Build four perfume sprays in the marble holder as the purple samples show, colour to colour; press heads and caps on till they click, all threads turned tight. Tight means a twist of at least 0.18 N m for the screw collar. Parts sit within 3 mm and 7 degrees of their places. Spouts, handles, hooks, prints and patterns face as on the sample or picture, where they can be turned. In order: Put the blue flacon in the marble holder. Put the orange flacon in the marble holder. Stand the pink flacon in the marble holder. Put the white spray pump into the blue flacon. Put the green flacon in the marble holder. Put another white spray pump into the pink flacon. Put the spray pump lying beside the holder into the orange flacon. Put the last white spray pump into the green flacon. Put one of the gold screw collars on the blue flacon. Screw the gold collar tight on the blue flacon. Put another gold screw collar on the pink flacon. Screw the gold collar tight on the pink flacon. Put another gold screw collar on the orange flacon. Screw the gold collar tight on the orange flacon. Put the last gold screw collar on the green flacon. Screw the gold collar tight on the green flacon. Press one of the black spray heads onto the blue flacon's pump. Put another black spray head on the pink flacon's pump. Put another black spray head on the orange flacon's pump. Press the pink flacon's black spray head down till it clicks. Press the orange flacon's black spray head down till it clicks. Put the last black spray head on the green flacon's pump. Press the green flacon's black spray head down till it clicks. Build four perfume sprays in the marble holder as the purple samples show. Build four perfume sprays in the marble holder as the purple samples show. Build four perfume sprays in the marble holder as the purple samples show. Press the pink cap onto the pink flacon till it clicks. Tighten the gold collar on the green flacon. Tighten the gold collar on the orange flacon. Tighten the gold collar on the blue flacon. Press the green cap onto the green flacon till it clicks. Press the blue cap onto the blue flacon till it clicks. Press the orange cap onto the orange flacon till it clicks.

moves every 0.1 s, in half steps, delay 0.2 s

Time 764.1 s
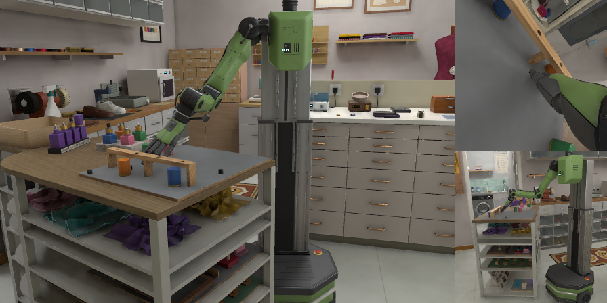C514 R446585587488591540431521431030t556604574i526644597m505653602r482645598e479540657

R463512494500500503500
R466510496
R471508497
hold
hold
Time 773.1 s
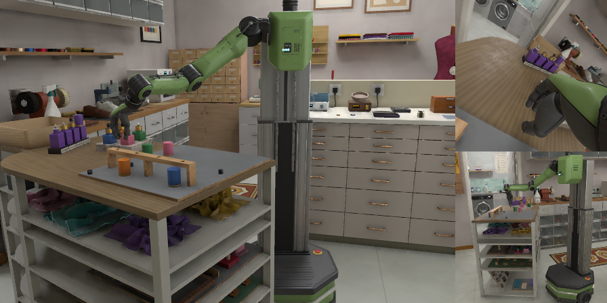C514 R400569605497600508420493560028t515526624i523568626m506568625r490541566e461519650

B500500528
R497500505
R494500505
hold
hold
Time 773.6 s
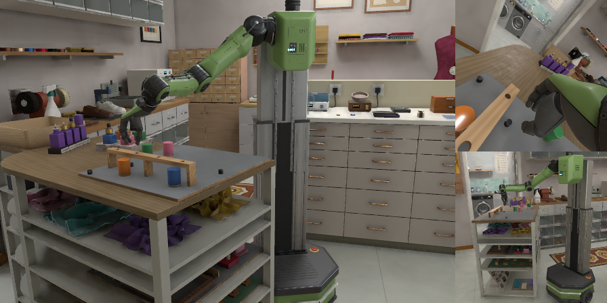C514 R415568584495600508413492549028t515526624i523568626m506568625r490541566e468519636

hold
hold
hold
hold
R500518500
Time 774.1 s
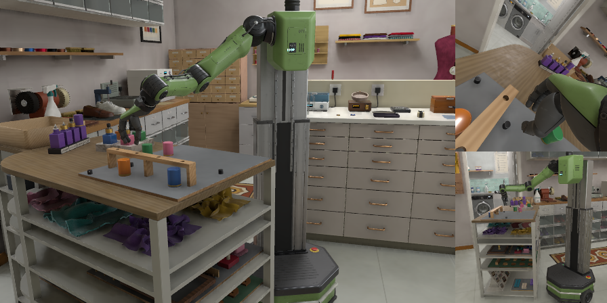C514 R414568585496600508413492549028t515526624i523568626m506568625r490541566e468519637

R501534498498498499500
R503546500498498499500
R502544501497496498500
R502540501
R500528500
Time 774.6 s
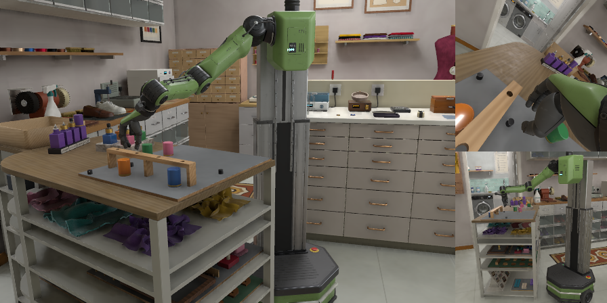C514 R414574584496600507413494548028t515526624i523568626m506568625r490541566e469520637

R500516500
R500506500499500502500
hold
hold
R500498500
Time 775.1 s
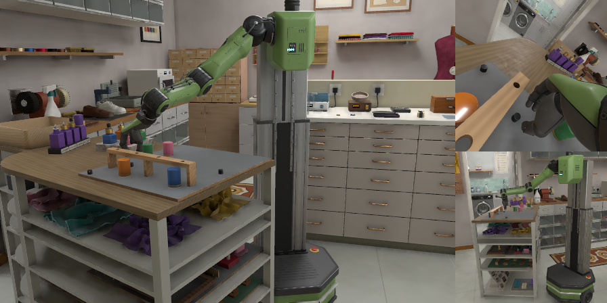C514 R414581585497600505412495547028t515526624i523568626m506568625r490541566e471522637

hold
hold
R500498500
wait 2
R500500500
hold
R498506496498498499500
R495514489497496498500
R495522487495496497500
R496526488493496495500
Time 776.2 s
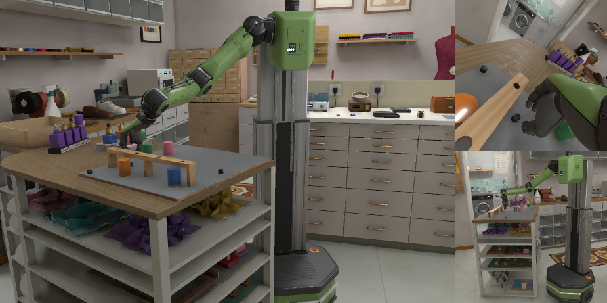C514 R414581584497600505412495547028t515526624i523568626m506568625r490541566e471522637

R499524492495498497500
R499520494497498498500
R500514497
R500508500498500499500
hold
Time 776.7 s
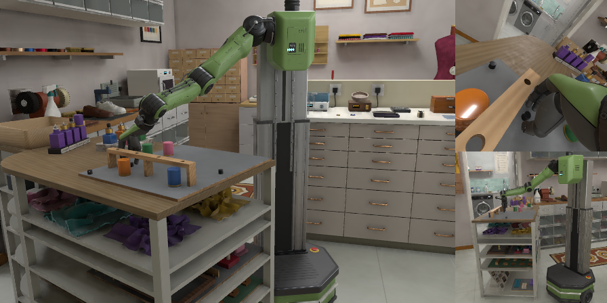C514 R413586582500600501410500545028t515526624i523568626m506568625r490541566e472521633

R500498500
hold
Rt500505500i500494500m500495500
hold
Ri500493499m500495500
Rt500504500i500493499m500495500
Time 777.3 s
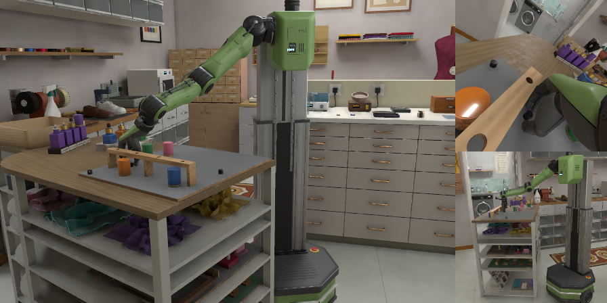C514 R413587582500600500410500545022t515528624i523565626m506565625r490541566e473521633

Rm500495500
Rt500504500i500496500m500495500
Rt500502500m500495500
Rt500499500i500501500m500495500
Rt501506498i500498499m500498498
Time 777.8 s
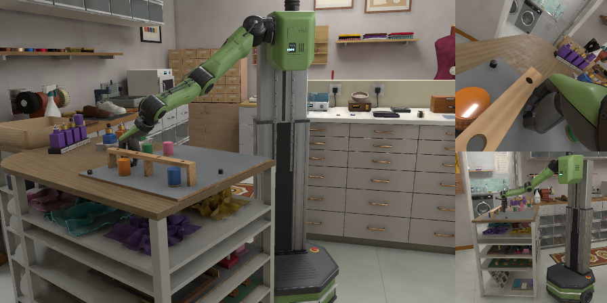C514 R413587582500600500411500545010t515532625i524557625m506558626r490541566e473521633

Rt502518494i499493497m499494496r500500498
Rt502521493i498491497m499493496r500500497
Rt501518494r500500497
Ri498491497m500491496r500500497
Rr500500497
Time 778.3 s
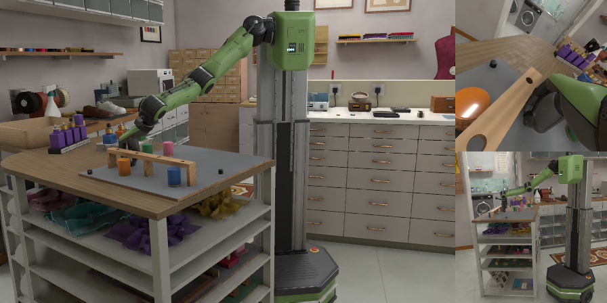C514 R413587582500600500411500545006t516536624i524557625m506557625r490541563e473521633

Rt501518493i498490496r500500497
Rr500500497
Rt501519493m499490495r500501497
hold
Ri498490496r500501498
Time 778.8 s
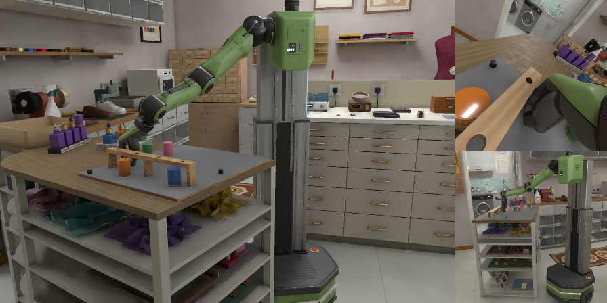C514 R413587582500600500411500545006t516535624i524556625m506557625r490541559e473521633

Rt501520492r500501499
R502502501i497489496m500489495
Rt501521492r500501499
hold
Rt502523490i498487494m498488493
